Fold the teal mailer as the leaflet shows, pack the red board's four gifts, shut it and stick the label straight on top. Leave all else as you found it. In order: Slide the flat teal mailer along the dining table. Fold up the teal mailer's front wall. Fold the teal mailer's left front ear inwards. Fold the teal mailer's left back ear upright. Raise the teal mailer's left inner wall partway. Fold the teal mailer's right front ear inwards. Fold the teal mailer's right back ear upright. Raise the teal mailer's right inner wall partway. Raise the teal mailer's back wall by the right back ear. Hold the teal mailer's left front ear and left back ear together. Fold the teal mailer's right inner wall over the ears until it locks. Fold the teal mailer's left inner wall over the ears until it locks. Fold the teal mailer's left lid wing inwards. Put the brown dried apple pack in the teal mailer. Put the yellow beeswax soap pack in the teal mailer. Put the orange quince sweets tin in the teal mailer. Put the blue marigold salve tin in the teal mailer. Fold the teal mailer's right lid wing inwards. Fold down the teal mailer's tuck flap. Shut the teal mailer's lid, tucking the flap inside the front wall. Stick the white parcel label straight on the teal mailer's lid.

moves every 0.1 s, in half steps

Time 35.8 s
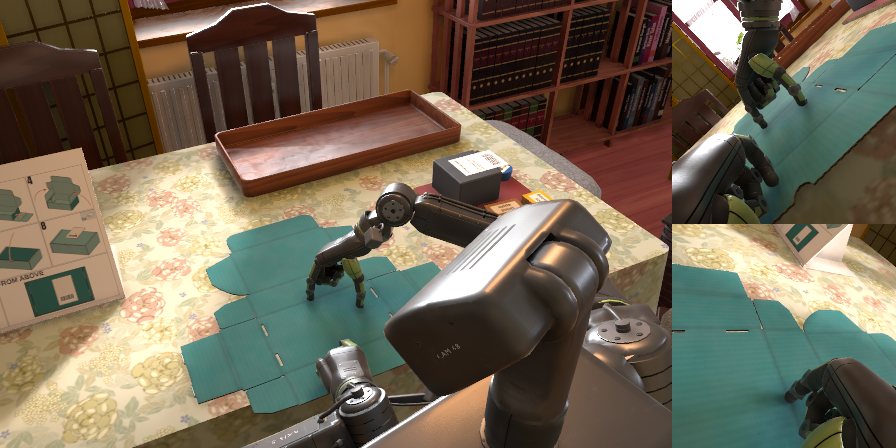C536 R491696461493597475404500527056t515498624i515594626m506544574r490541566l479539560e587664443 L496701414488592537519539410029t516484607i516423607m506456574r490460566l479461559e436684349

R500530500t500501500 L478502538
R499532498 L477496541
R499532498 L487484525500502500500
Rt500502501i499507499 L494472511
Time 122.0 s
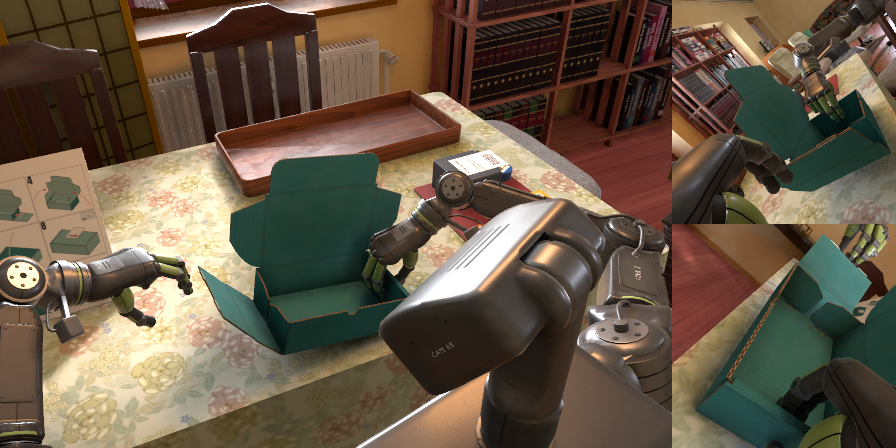C536 R516690460480598496410480462008t516536621i523558623m506560623r490544556l478542551e610655439 L427657420530590530430542442056t515489625i524418625m506418625r490460566l479461559e412654329

hold
hold
Ri500499500
hold
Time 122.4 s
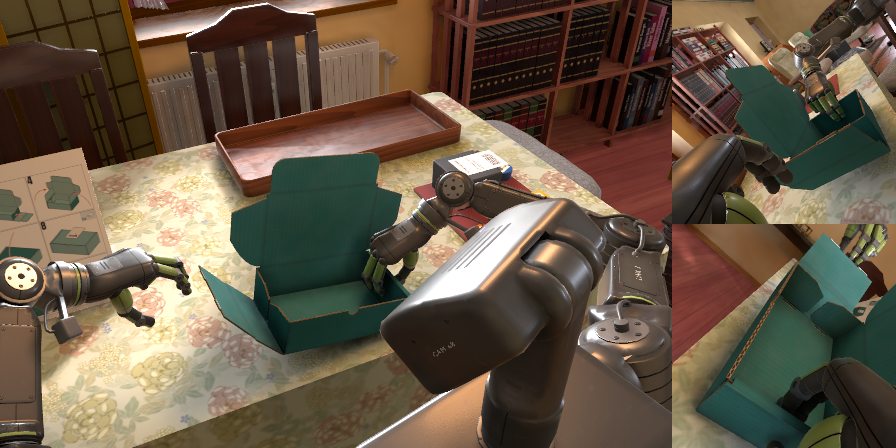C536 R516690461480598496410480462008t516536621i523558623m506560623r490545556l478542551e610655439 L427657420530590531430543443055t515488625i524418625m506418625r490460566l479461559e412654329

Ri501499500 L503498497
Rr500499500
hold
Rt501501500
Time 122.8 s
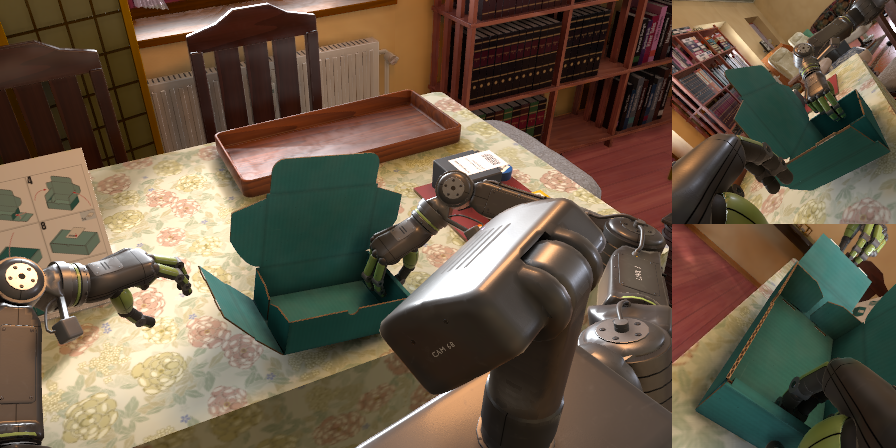C536 R516690461480598496410480462008t516536621i524558623m506560623r490544556l478542551e610655439 L427657420530590531430542443055t515488625i524418625m506418625r490460566l479461559e412654329

hold
Ri499499500
R500496500t500499500i499501500m500501500
R498488501r500500499
R497484500
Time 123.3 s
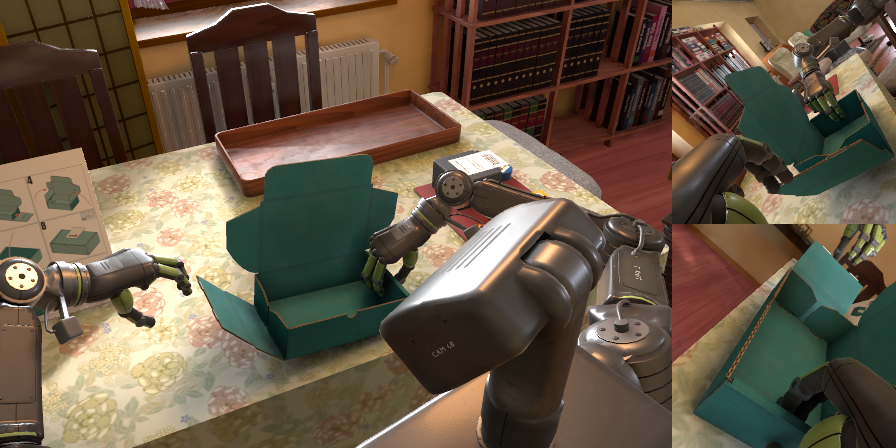C536 R516690461481598496410480462010t516535621i523559624m506561623r490544556l478542551e610655439 L427657420530590530430542442055t515488625i524418625m506418625r490460566l479461559e412654329

R497484500t500499500i500501500m500501500r500501500
R497486500
R497486500
R499488498
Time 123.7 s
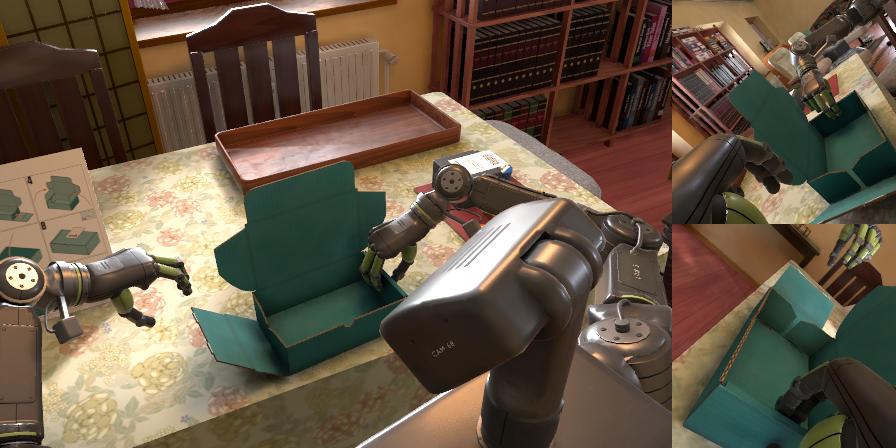C536 R515687461480598495410480462012t516534622i523560624m506562623r490544556l478542551e609654439 L427657420530590530430542443055t515488625i524418625m506418625r490460566l479461559e412654329

R500492497
R500494497
hold
hold
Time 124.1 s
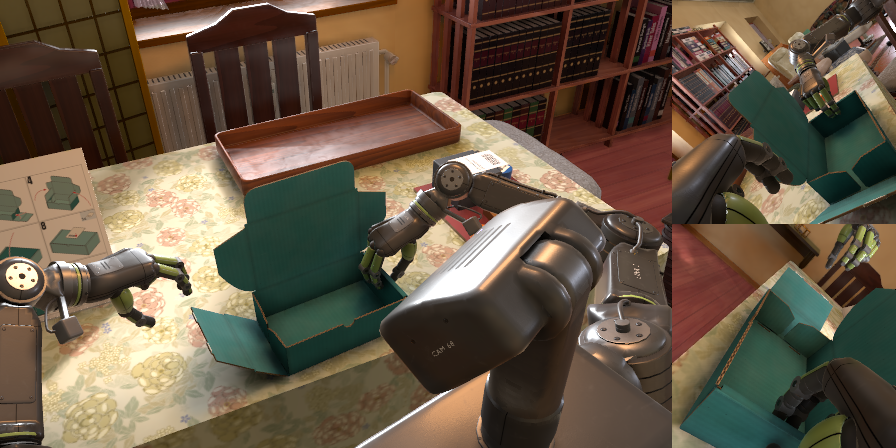C536 R515686461480598495410480462012t516534622i523560624m507562623r490545556l478542551e609654439 L427657420530590530430542443055t515488625i524418625m506418625r490460566l479461559e412654329

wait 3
R502496496
R503496495
R503496495
hold
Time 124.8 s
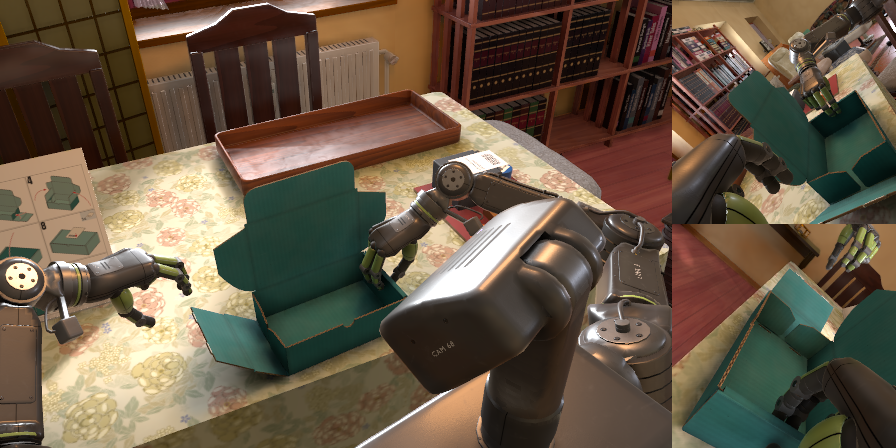C536 R515686460480598495410480462012t516534622i523560624m507562623r490544556l478542551e609654439 L427657420530590530430542442055t515488625i524418625m506418625r490460566l479461559e412654329

Rt500498501i500501500m500501500r500499501l500499501
hold
R502502499t499494503i501505502m500503502r500496510l501497509 L501510492502498499500i500501500m500501500
R502508499499498498500t500500501i500502501m500500501r500497508l501498507 L504544478505498493500t500495500i500503500m500503500r500500499l500500499
R500514497499494498500t500498501i500503501m500502501r500498507l501499507 L505574466506496489500t499500500i500501500m500501500l500500501
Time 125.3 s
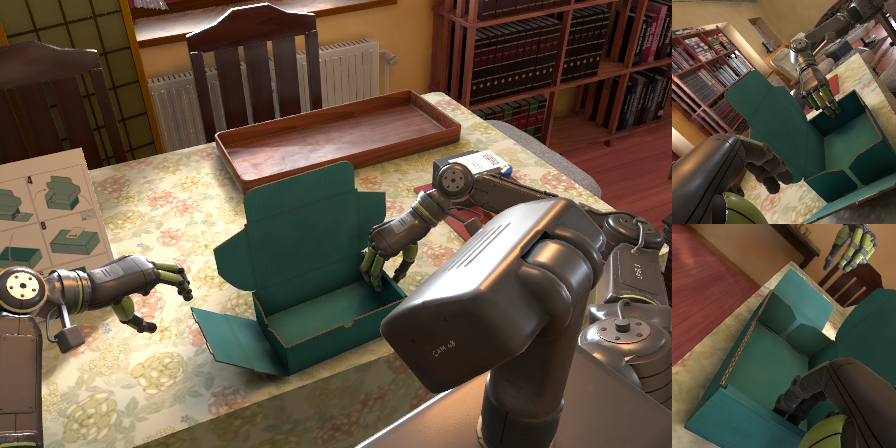C536 R516687460481598495410480462019t515529624i523564625m507564625r490541564l479539557e609654439 L427662418531589532431545442054t515488625i524419625m506419625r490460566l479461559e412657325

R499516496499494498500m500501501l500500502 L505586463505496488500t500494500i500503500m500503500l500500499
R500516497499494498500t500498501 L506586471506496489500t500499500i500501500m500501500l500500501
R502516499499494498500 L512586484506496489500t500493499i500504499m500504499r500500499l500500499e511546461
R502518499499496498500 L520568498506498489500t500501500i500501500m501500500r500500501l500500501
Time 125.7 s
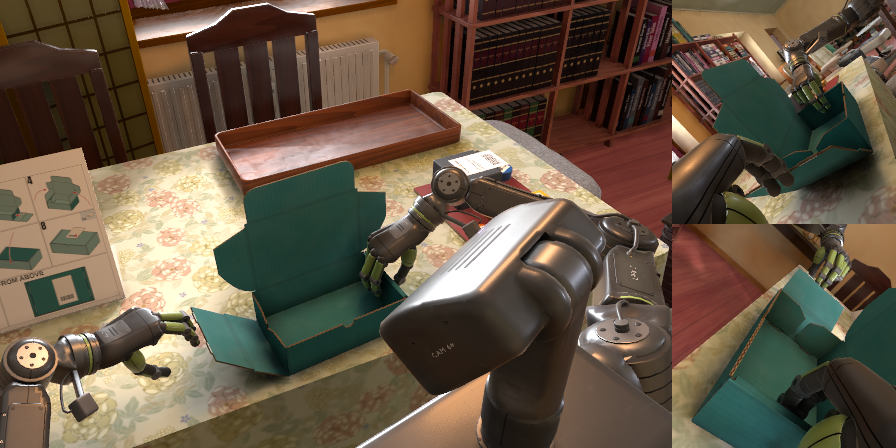C536 R515689460481598493412480457021t515529624i523565625m507565626r490541564l479539559e608656440 L429681412537585537437553442047t515484624i524421625m506422625r490460565l478461559e413669314

Rr500500502 L532524512505500490500
L540484521505502493500r500500501
L541462525503508497500i500499500m500499500
Rr500500504 L541458525500512500500
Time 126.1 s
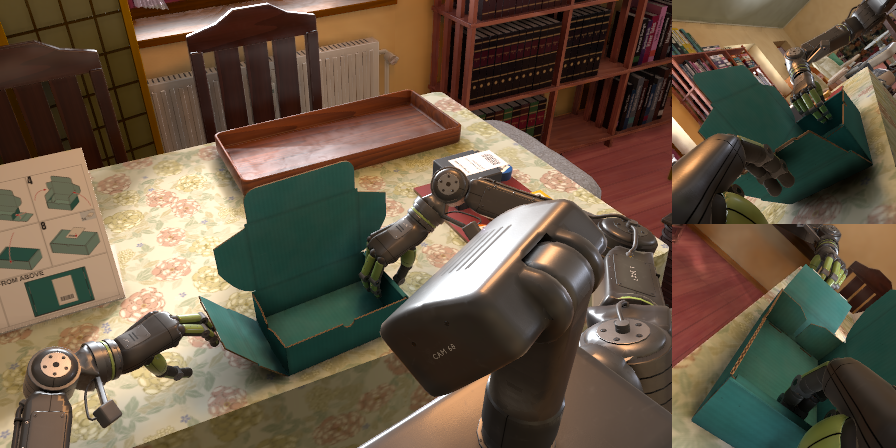C536 R515690460481598494412480457021t515528625i523565625m507565626r490541563l479539559e607656440 L436682415542582539440558445048t515485625i524422625m507421625r490460566l478461560e415672316

L542460527500514500500
L544466528500516500500
Rr500499504 L544472528500516500500
Rr500499505 L544478528500514500500e508486549
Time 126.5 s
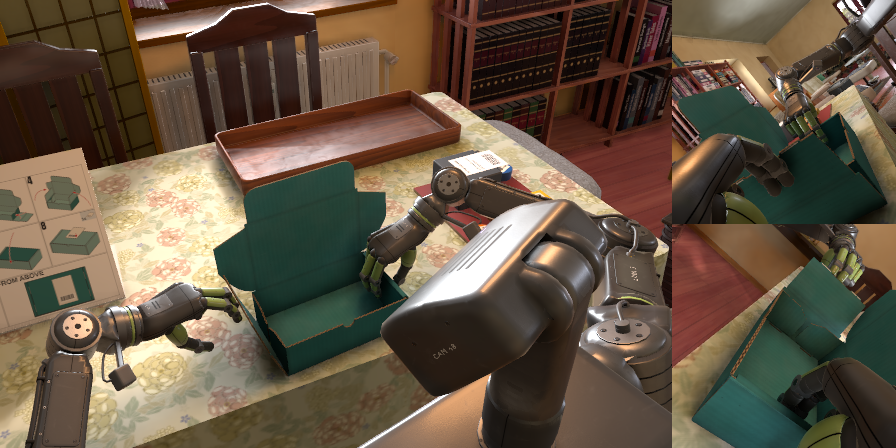C536 R515690460481598494412480457021t515528625i523565625m507565626r490541564l479539559e608656440 L446673422547582534433558453049t515485625i524421625m507421625r490460566l478461560e416670327

L544484528500514500500e510486547
Rr499499505 L544488528501512502500m499500500
Rr499500505 L545492527
Rr500500506 L545494524500502500500
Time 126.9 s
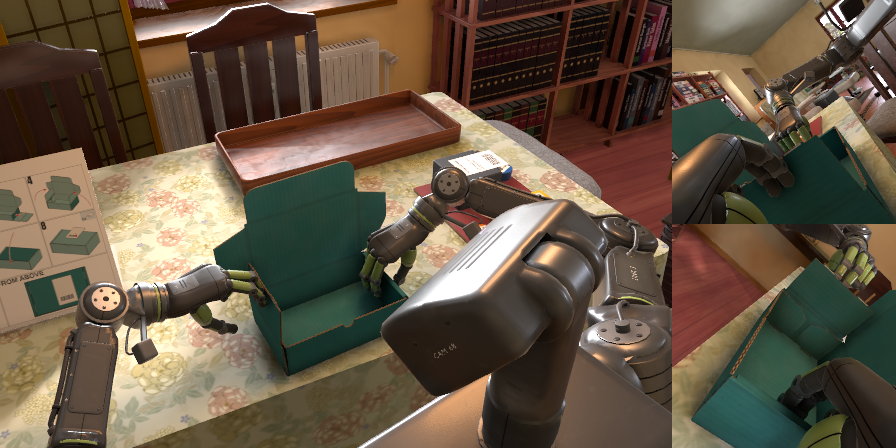C536 R515689460481598494412480457021t515528625i523565625m507565626r490540565l479539559e608656440 L455671427549582530429558459049t515485625i524421625m506422625r490460566l478461560e419668336

L541502520m500499501
L534508518
L531516518m501500500
L529522515
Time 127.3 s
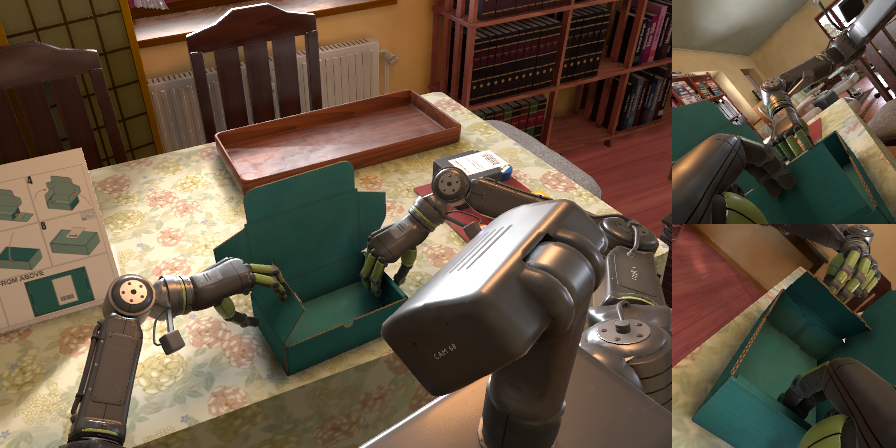C536 R515689460481598494412480457021t515528625i523565625m507565626r490540566l479539559e608656439 L464672432549582530429558459048t515485625i523423625m506422626r490460566l478461560e421670340

L525528513498500501500i500497501
L518532511497500505500
L511532506494500511500i501497501
L507530505492500512500i501498500m499500500
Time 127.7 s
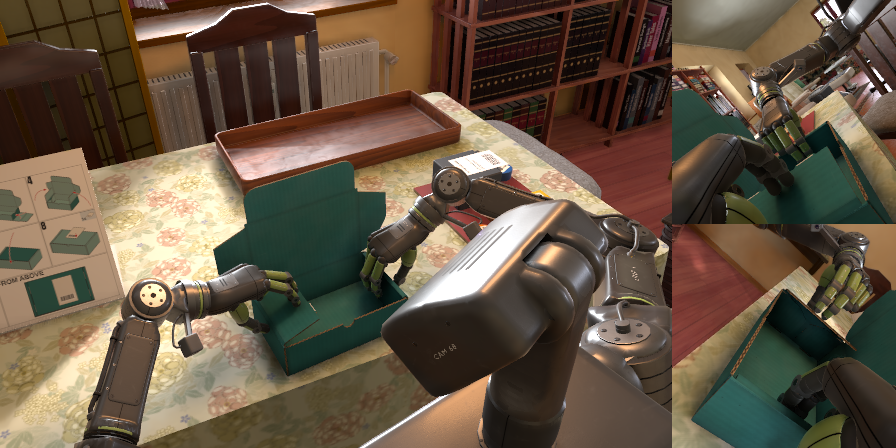C536 R515689460481598494412480457021t515528625i523565625m507565626r490540566l479539559e608656439 L467679434546584528427554458053t515488625i524420626m507420625r490460566l478461560e423671342

L504518502t500496500i500502500
L501508502498500504500t501491499i499505499m499505499r500500498l501500498
Rr499500504 Lr500500497e496492498
Ll501500497
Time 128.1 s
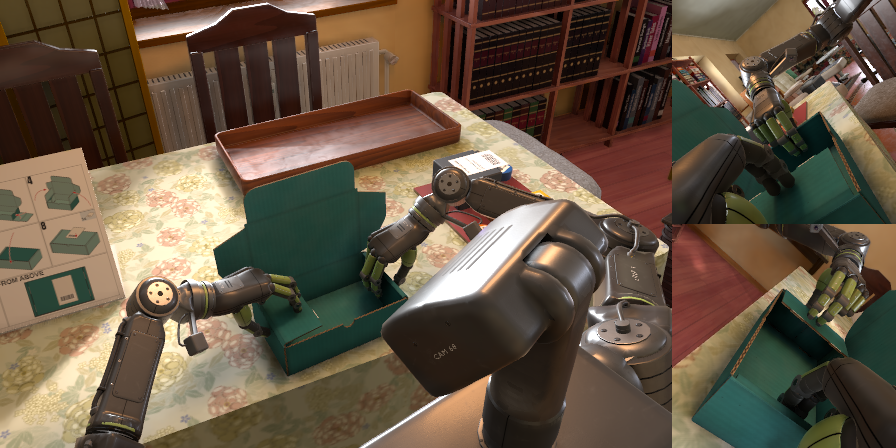C536 R515689460481598494412480457021t515528625i523565625m507565626r490540566l479539559e608656439 L467681434543587526425550457050t515487624i523423625m506421625r490460565l479461559e423670343

Lr500500497
Rr500501504 Ll500500498
L501504502498500504500r500499498l500499498
L498512504490500516500l500499499
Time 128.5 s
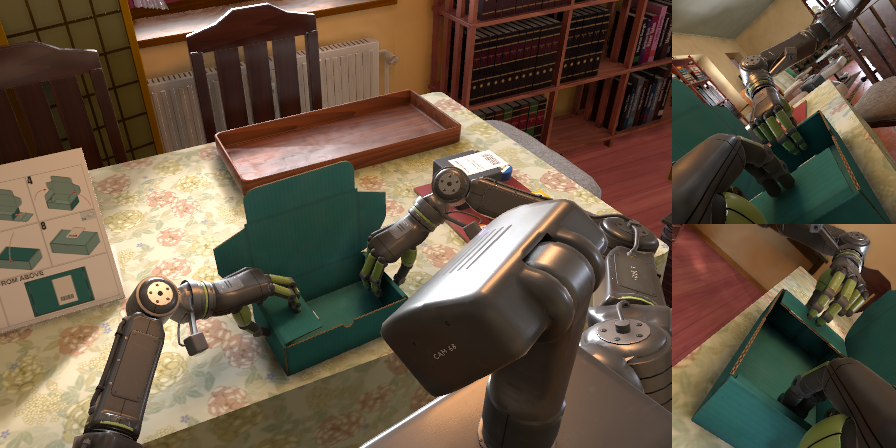C536 R515689460481598494412480457021t515528625i523565625m507565626r490540566l479539559e608656439 L467681434542587525424549456048t515486624i523423625m506422625r490460562l479460556e423669343

L497518505484502524500r500499500
L497518505484500524500l500500501
L497514503487500522500t499495500i500504500m500505500
Rr500500503 L497510500490500519500t499495500r500500501
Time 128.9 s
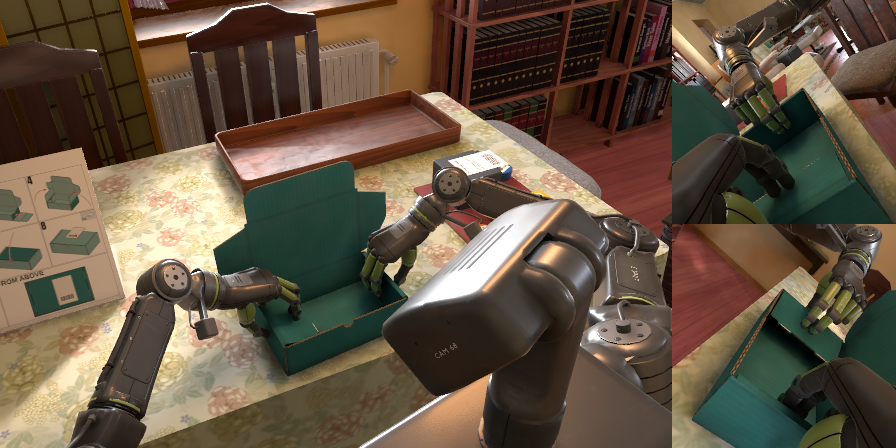C536 R515689460481598494412480457021t515528625i523565625m507565626r490540566l479539559e608656439 L466684434526595516417530453042t516481624i523424625m506423625r490459562l478460556e423663347

L496510498490500516500i500505500m500505500
Rr501500503 L495510497492500515500t500496500m500505500
L493506498493500514500t500496499i500504499m500505499
L495506497495500510500t500495499
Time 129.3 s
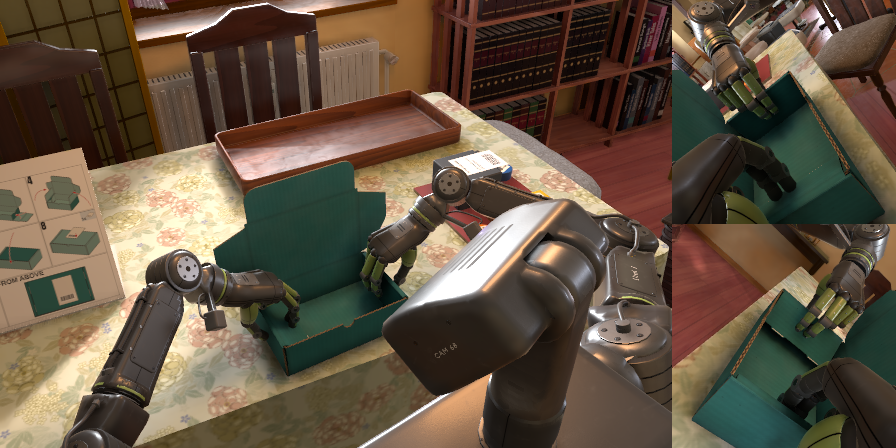C536 R515689460481598494412480457021t515528625i523565625m507565626r491540566l479539559e608656439 L465686434515598510414518452035t515477624i523427625m506426625r490459563l478460556e423660349

Rr500500503 L492504497495498507500i500504499
L492502497497498505500t500497500
L490502495498500504500
L490502495m500504500
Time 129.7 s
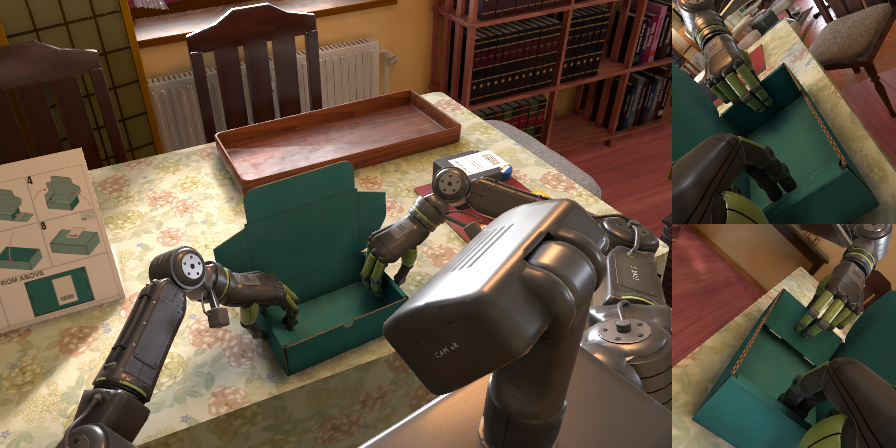C536 R515689460481598494412480457021t515528625i523565625m507565626r491540566l479539559e608656439 L464687433511599507414513451030t515473623i524428625m506427625r490459563l478460556e423659350

Rr499500503 L490502495
hold
L493500495
hold
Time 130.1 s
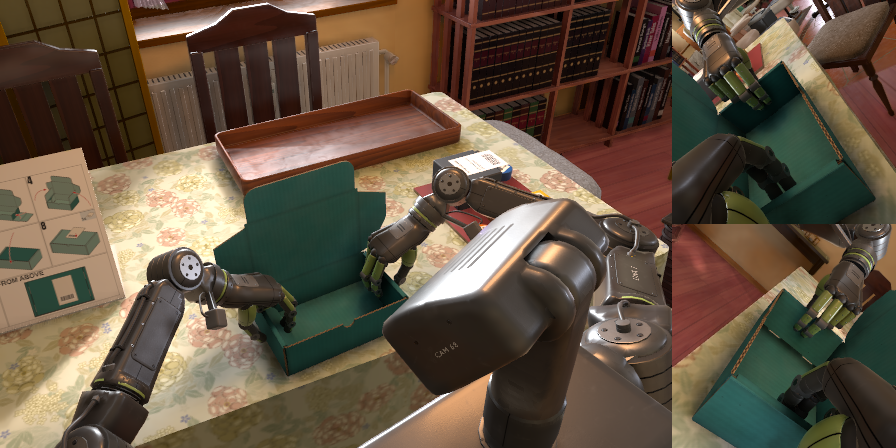C536 R515689460481598494412480457021t515528625i523565625m507565626r490540565l479539559e608656439 L463688433511599507414513451030t515473623i524428625m506427626r490459563l478460556e423659349

hold
R499498498500500500500 L499500498
Rr500500504
L499498498t500498500i500504500m500505499
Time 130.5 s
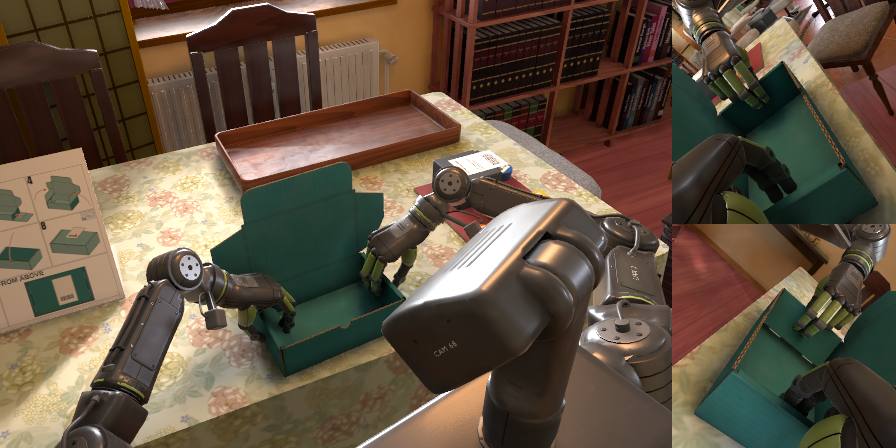C536 R515689460480598494412480457021t515528625i523565625m507565626r490540568l479539559e608656439 L463688433511599507414513451028t515473623i524430625m506429625r490459563l478460556e423659349

Rr500500499
Li500503500
Lt500496499i499504500m500504499
Lt500494499
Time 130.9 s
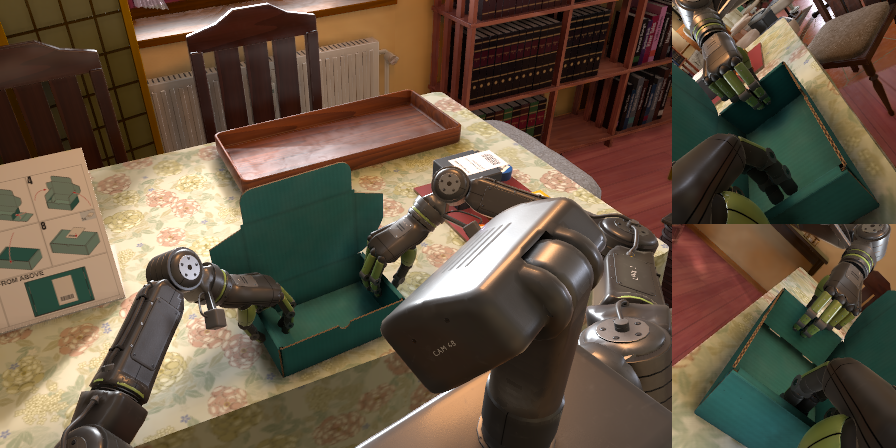C536 R515689460480598494412480457021t515528625i523565625m507565626r490540567l479539559e608656439 L463688433511599507414513451027t515473624i524431625m506430625r490459563l478460556e423659349

R500508497497500497500r501500499 L499500496t501493499i499505500m500505499r500500499
R502518496495500494500 L498500494t501491498i500505499m500505499
R505522496 L498500494497502500500t501490498i500507499m500506499l501500499
Lt501490497i500507498m500507498
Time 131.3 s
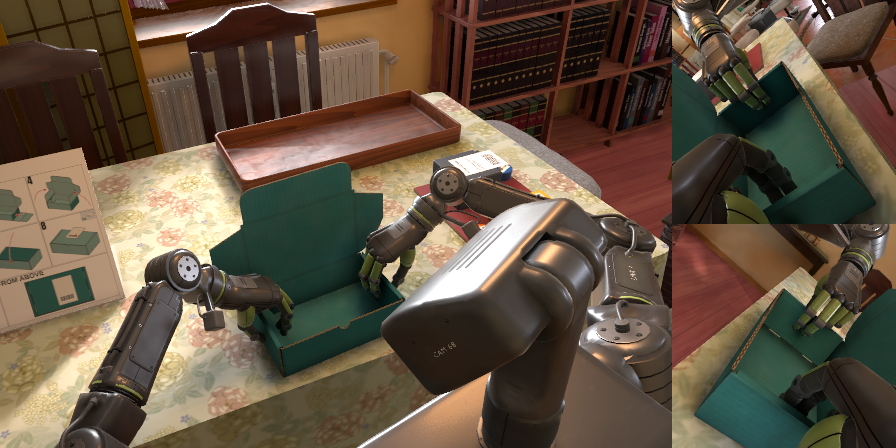C536 R515689460481598493412480457021t515528625i523565625m507565626r491541565l479539559e607656440 L463688432511599506414512451021t515469623i523433625m506433625r490459562l478460556e423659349

R506522498 L500498500500500500500t502490498i499508498m500507498r500499499
Rr499499502 L502498499t502489497i499508498m500507498l500500499
Lt502488497
Lt503487496i499507498m499506498r500500499
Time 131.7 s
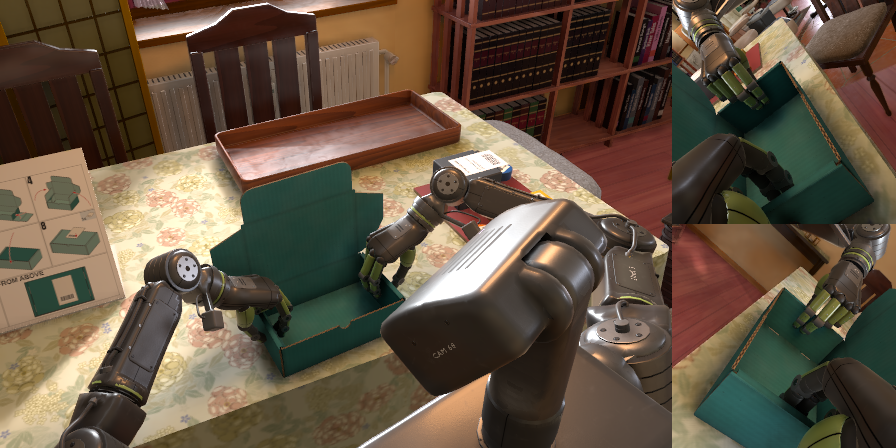C536 R515689460481598493412480457021t515528625i523565625m507565626r490541564l479539559e607656440 L463688432511599506414512451015t515467623i523437625m507436624r490459561l479460555e423659349

Lt503485496i499508498m499507498
Rr500499503 L500498500503500495500t503484495i499509498m499508498r500500499l500500499
L499498498508500485500t503483494i499509497m500508497
L496500498513500478500t503481493i499510497m500509497r500499499
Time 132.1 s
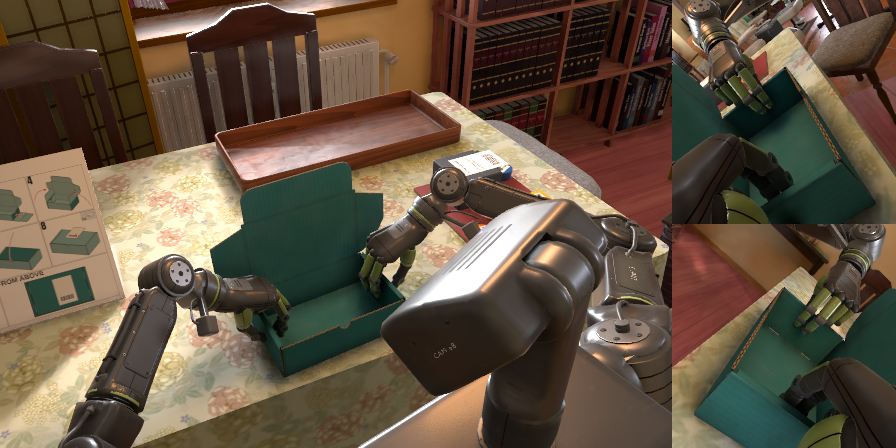C536 R515689460481598493412480457021t515528625i523565625m507565626r490540565l479539559e607656440 L462688432518598510415521452014t515467623i523438625m506437625r490459560l478460554e422661347

Rr500499504 L496500498514500477500t503479492i499511496m500510496
L496498498513500475500
Rr500498504 L497498497511500477500t503478492i498512496m499512495r500500499l500499499
L499500498510500484500
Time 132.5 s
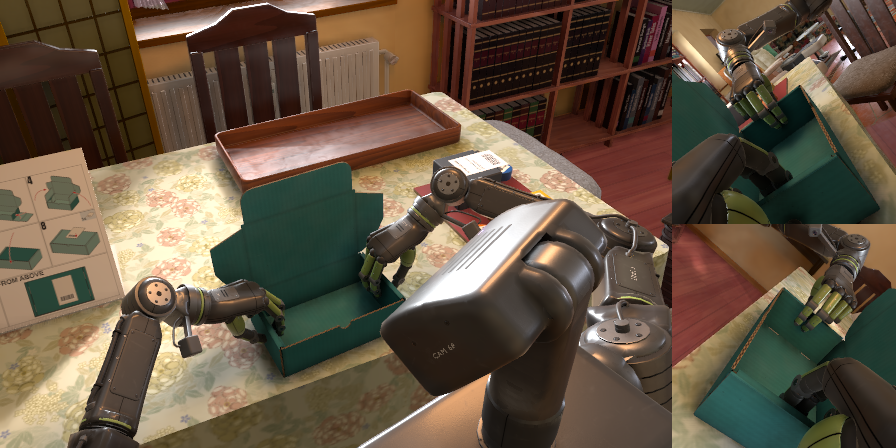C536 R515689460481598493412480457021t515528625i523565625m507565626r490540565l479539559e607656440 L462688432534592519420539454013t515465623i524437625m506437626r490458559l478459554e422668343

Lt504477491i497514495m499513494
hold
Rr501500503 Lt504476490i498516494m499515493r499500499l501500499
Lt504475489
Lt505474489i498517494r500499498
Rr500500503 Lt505473488m500516492
hold
Rr499500503 Lt505471487i497518493m500517492l500499499
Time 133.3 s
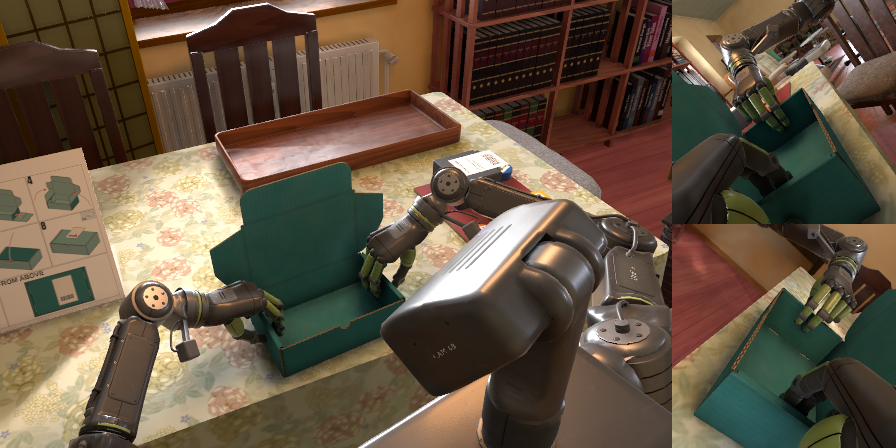C536 R515689460481598493412480457021t515528625i523565625m507565626r491539566l479539559e607656440 L462688432535592520420540455013t515465623i524438625m506437626r490457557l479459552e422669342

L503504500497500505500t504474489i497517494m499515493
L504512499490500516500t504477491i497515494m499513493r499500499
L503522497486500523500t504480492i497513495m499512494
Rr500500502 L502532496484500527500t504482494m500511495
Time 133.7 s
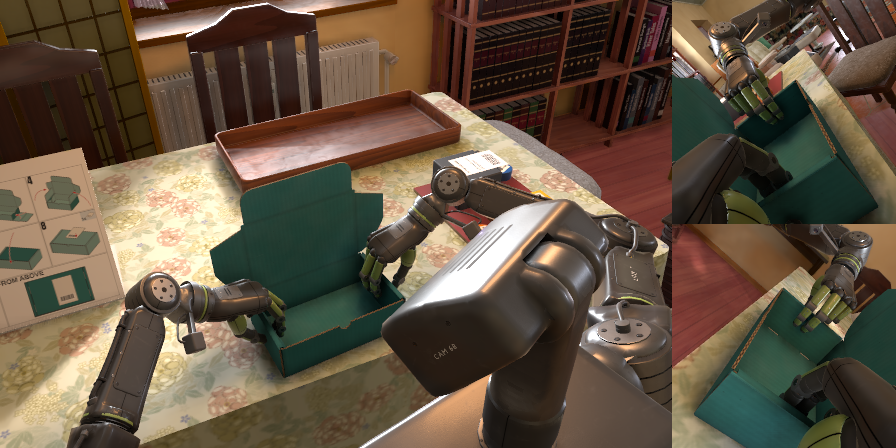C536 R515689460481598493412480457021t515528625i523565625m507565626r490540566l479539559e607656440 L462688432526595516417530453013t515465623i524438625m506437625r490457556l478458551e422666344

Rr500500502 L500534494487500522500t504483494i498512496m500510496
L499534496491500511500t502484495i499511497
Lt502484495i499510497
Lt502485495i499509497m500509497
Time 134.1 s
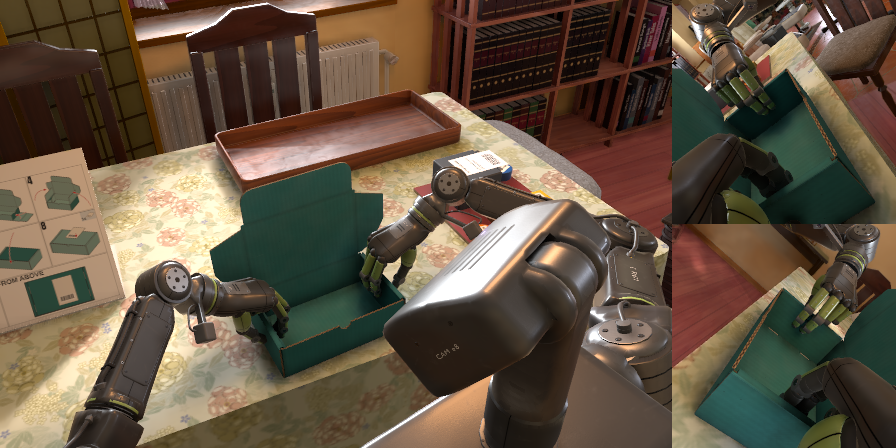C536 R515689460481598493412480457021t515528625i523565625m507565626r490540566l479539559e607656440 L462688432518598512415521452013t514466623i524437625m506437624r489457556l478458551e422663346

Rr500500501 Lt501493498i499505499m500505499
Lt500501500i499500500m500501500
L498532494i499500500m499500500
Rr500499502 Lm500501499
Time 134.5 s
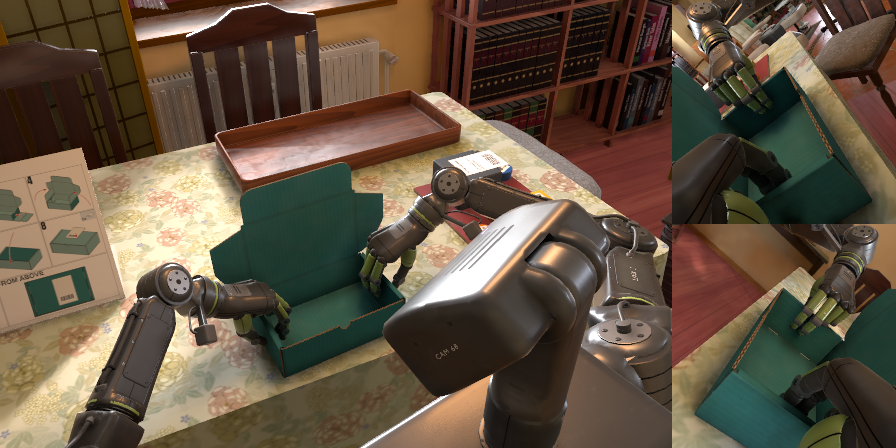C536 R515689460481598493412480457021t515528625i523565625m507565626r490541566l479539559e607656440 L463690432518598512415521452018t514467623i524435626m506434625r489457556l478458551e422663346

hold
hold
Rr500498502 L495522494t501501501i500501500m500499501r500501503l500501502
L495512494t502490498i499507498m500505499r501503509l501503507
L496500495t503477491i498514495m499512495r501502506l501502505e496486501
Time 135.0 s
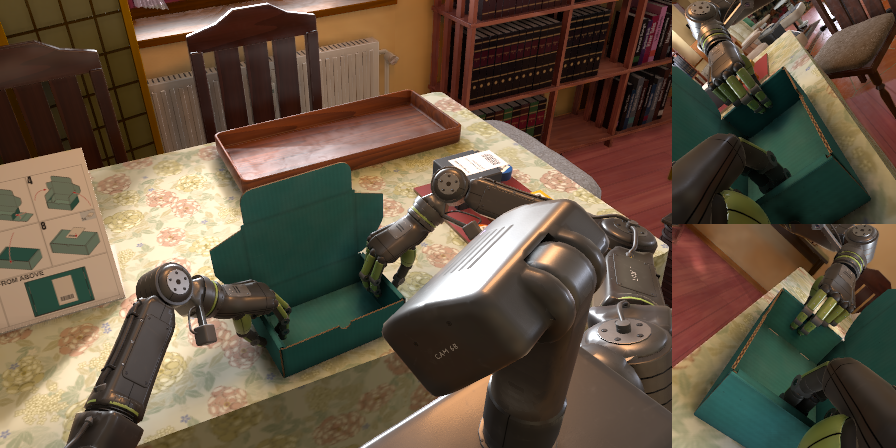C536 R515689460481598493412480457021t515528625i523565625m507565626r490540566l479539559e607656440 L462689431517598511415520452017t515465623i523434626m506433625r490459560l478460555e422663346

L497498497t505468485i498520493m499518492r500500502l501500501e496488498
Lt504470485i498520493m499518492r500499498l501499498e500498500
Lt504470485i498520493r500499497
Li497520493l500500498
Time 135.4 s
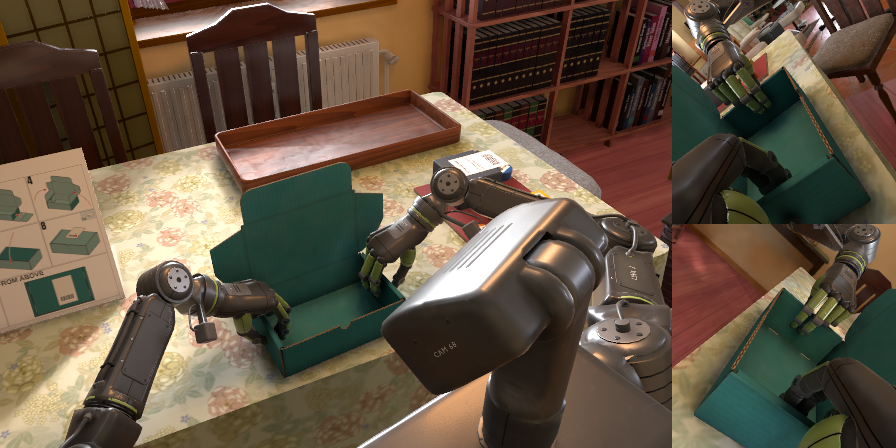C536 R515689460481598493412480457021t515528625i523565625m507565626r490540565l479539559e607656440 L462689431517598510415520452014t515464623i524435625m506435625r490458559l479460554e422662346

Lr500499497l500500498
Ll500500498
hold
hold
L495500497503500495500r499499499l500499499
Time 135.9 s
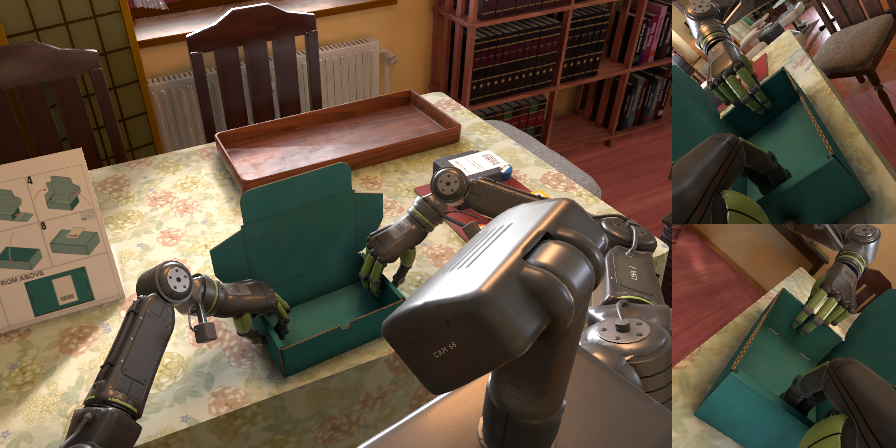C536 R515689460481598493412480457021t515528625i523565625m507565626r490540565l479539559e607656440 L462689431517598510415520452014t515464623i524435625m506435625r490458557l479460552e422662346

L493500495507500486500
Rr500499503 L493502495508500482500
L493502495510500481500
L493500495511498482500
